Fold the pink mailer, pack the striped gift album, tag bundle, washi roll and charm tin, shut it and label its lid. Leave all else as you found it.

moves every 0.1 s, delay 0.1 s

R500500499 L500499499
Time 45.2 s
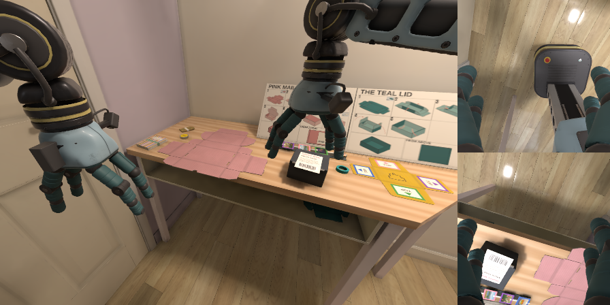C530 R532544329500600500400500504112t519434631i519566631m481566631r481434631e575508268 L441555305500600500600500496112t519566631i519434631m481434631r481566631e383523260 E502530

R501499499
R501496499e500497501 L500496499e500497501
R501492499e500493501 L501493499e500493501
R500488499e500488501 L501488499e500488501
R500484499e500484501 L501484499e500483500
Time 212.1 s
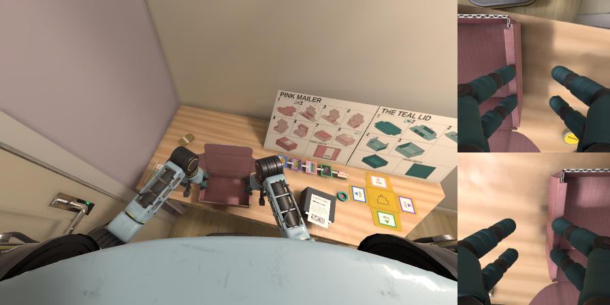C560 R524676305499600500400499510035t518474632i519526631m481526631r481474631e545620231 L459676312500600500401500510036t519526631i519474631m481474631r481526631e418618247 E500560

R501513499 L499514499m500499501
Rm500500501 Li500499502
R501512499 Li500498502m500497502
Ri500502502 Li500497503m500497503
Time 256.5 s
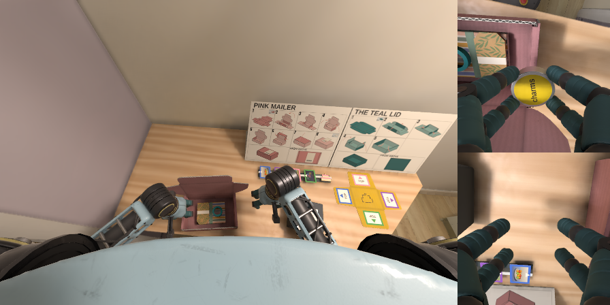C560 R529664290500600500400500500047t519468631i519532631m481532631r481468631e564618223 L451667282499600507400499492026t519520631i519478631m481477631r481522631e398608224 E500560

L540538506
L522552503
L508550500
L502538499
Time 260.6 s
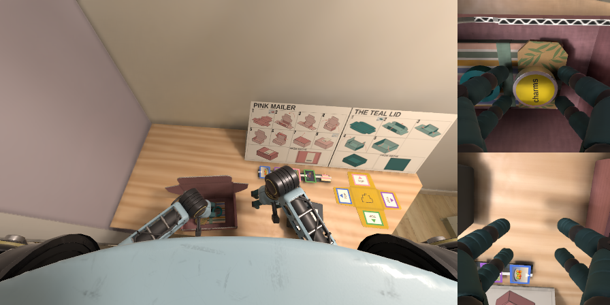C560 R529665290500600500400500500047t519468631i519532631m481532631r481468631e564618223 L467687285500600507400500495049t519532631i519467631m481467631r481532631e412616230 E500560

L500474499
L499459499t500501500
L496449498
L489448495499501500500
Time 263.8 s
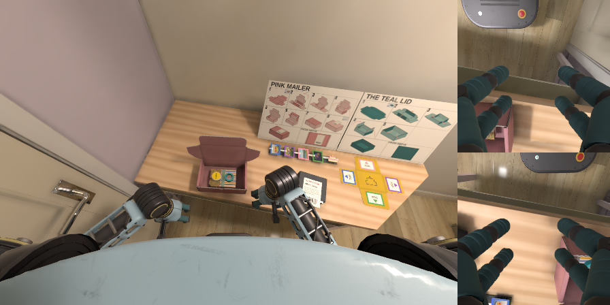C560 R529665290500600500400500500047t519468631i519532631m481532631r481468631e564618223 L446664277500600500400500500049t519532631i519467631m481467631r481532631e392604223 E500560

hold
R501492523501496504500t500504500i500496500m500497500r500504500 L500495522500504498500t500496500i500503500m500504500r500496500
R502484544501493507500t500505500i500495500m500495500r500505500 L499490542500507495500t500495500i500510500m500505500r500495500
R503477563502490510500t500505500i500495500r500505500 L499485561501510493500t500495500i500505500m500505500r500495500
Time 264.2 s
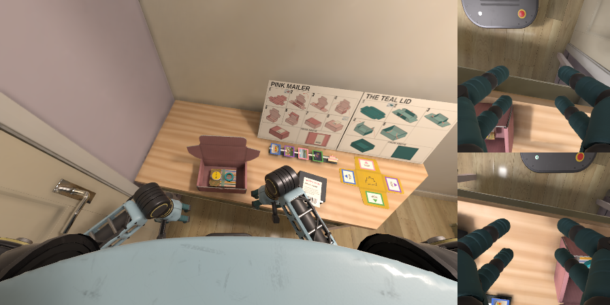C560 R529664291499600500400499499046t519469631i519531631m481531631r481469631e564618223 L446664278501600500400501500048t519532631i519467631m481468631r481532631e392604224 E500560

R502474571502488512500t500505500i500494500m500495500r500505500 L499483569501512492500t500495500i500505500m500505500r500495500
R502473573503487513500t500504500m500495500r500505500e494500563 L498482572501512492500t500495500i500504500m500505500r500495500
R502473570504484513500t500503499i500496499r500504499e496496561 L498482571501512492500t500497499m500504499r500496499
R501475558508475512500t500506498i500490497m500491498r500510497e504493549 L499482570501512492500t500494498i500510498m500510498r500490498
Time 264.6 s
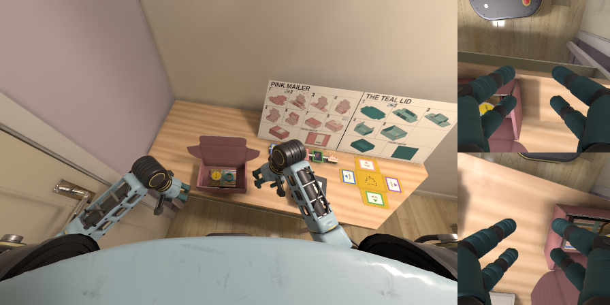C560 R529657311488599500401488487033t519475631i519525631m481526631r481475631e563620241 L445660297508600500401508512035t519525631i519474631m481474631r481526631e394607237 E500560

R500479546513464512500t500501500i500499500m500499500r500501500e514491537 L499482568502513492500t500498499i500502499m500503499r500497499
R499482535518454512500e522491525 L499482566503515491500t500495499i500506498m500507498r500493498
R498485528521447512500e525490519 L500482561505520491500t500502501i500497501m500497501r500503501
R497487524523444512500e525489518 L502484550509529490500m500497501
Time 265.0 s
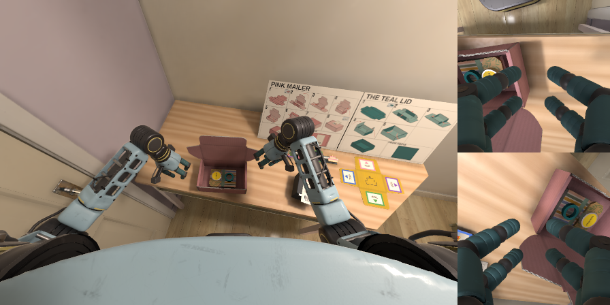C561 R529650327474597504413479455027t519478631i519521631m481522631r481479631e565618255 L445654319517599499405516526025t519521630i519480630m481480630r481520630e398608253 E500560

R497487523524442512500e523487519 L504485538514539489500
R497487522524441512500e520486522 L505487528518547488500
R497487521523444512500e515485525 L505487523520552487500
R498491515517459509500 L505488521521554487500
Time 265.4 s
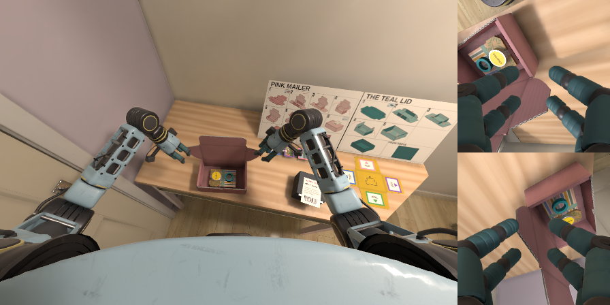C561 R527646335459591506459487410029t519477631i519523631m481523631r481478631e572614260 L446650333528596502423522560029t519523631i519478631m481477631r481523631e398605263 E500560

R499494509511476505500 L505488521521555486500
L506488521521555486500
L506488520520552487500
L505491514516538490500
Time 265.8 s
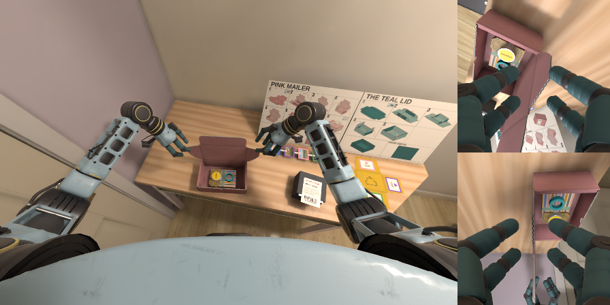C561 R526644339450587503494499400029t519477631i519523631m481523631r481477631e575611265 L448646340543590501472513595030t519523631i519477631m481477631r481523631e397601267 E500560

hold
hold
hold
L500499499501501500500
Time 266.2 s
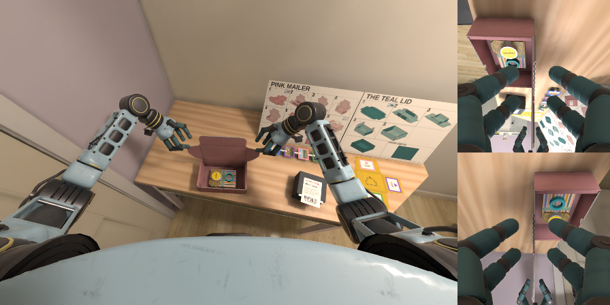C561 R526644339450587503494500400029t519477631i519523631m481523631r481477631e575611265 L449644343550587497505500600030t519523631i519477631m481477631r481523631e399600271 E500560

hold
hold
R494511500t500505500i500495500m500495500r500505500 L507510499t500496500i500505500m500505500r500495500
R488521500 L513521498
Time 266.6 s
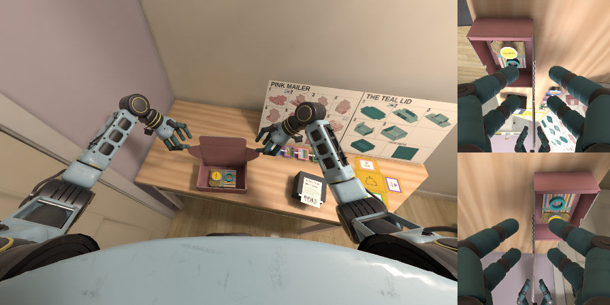C561 R526644339450587503494500400029t519477631i519523631m481523631r481478631e575611265 L449644344550586498506500600029t519523631i519477631m481477631r481523631e399600272 E500560

R484528500t500505500i500495500r500505500 L516528497t500496500r500495500
R484527499t500505500i500495500m500495500r500505500 L516527497t500496500i500505500m500505500r500495500
R487521499t500505500i500495500m500496500r500505500 L512521498t500496500i500505500m500504500r500495500
R492515499t500505500i500495500m500496500r500505500 L509514498t500496500m500505500r500495500
